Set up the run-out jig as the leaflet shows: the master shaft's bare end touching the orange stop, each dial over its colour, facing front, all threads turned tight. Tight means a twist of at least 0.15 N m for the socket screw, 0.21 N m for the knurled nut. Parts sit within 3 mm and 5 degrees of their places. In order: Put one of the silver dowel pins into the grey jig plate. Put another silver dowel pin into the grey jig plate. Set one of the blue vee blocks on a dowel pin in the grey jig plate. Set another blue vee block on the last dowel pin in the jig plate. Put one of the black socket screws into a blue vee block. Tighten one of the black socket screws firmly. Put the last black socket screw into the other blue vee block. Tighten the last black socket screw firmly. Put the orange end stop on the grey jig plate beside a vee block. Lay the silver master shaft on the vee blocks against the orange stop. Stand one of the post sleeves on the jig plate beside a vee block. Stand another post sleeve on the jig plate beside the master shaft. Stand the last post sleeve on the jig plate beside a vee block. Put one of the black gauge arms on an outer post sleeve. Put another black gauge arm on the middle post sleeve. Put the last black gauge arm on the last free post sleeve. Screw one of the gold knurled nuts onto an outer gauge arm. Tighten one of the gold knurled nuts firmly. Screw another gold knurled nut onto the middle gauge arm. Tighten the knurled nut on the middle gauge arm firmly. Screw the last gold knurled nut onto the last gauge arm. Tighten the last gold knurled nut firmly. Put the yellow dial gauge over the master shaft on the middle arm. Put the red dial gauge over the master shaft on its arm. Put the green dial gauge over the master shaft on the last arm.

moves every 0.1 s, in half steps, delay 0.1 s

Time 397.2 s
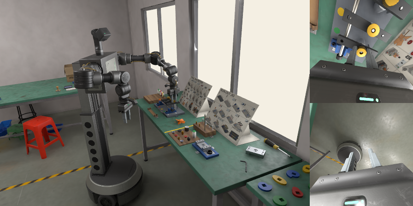C521 R446656565500600500466500406041e401572528 L533684711500600500593500537027e497586752

L500498500500616500500
L500498500500614500500
L500498500500616500500e502484494
L500498500500616500500e500494496
L500498500500616500500e502502502
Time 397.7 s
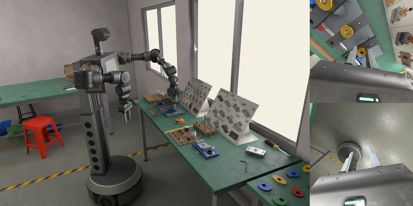C521 R446656565500600500466500406041e401572528 L533684711500600500581500441027e497581750

L500498500500614500500e502506504
L500498500500614500500
L500498500500616500500e500498498
L500498500500618500500e502500502
L500498500500616500500e502502504
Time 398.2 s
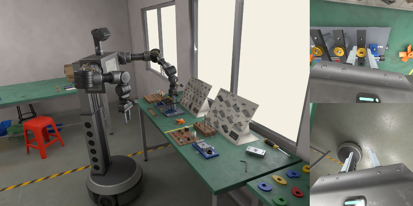C521 R446656565500600500466500406041e401572528 L533684711500600500493500400027e497582750

L500498500500614500500e502498500
L500498500500616500500e502498500
L500498502500614500500e502496502
L500496502500616500500e500500504
L500496502500616500500e500504506
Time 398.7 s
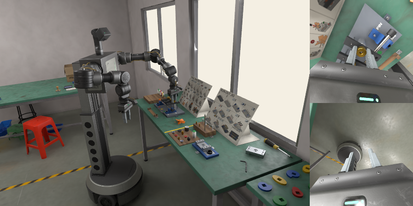C521 R446656565500600500466500406041e401572528 L533684711500600500412500452027e497582750

L500496502500616500500
L500496502500614500500e500492496
L500496500500616500500
L500496500500606500510
L500496502500570500506
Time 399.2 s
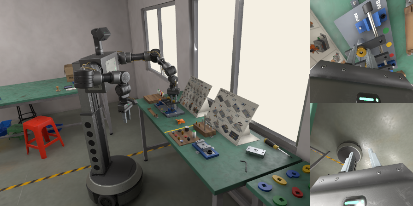C521 R446656565500600500466500406041e402571528 L533684711500600500413500549027e497580749

L500496502500530500500
hold
L498502500
hold
hold
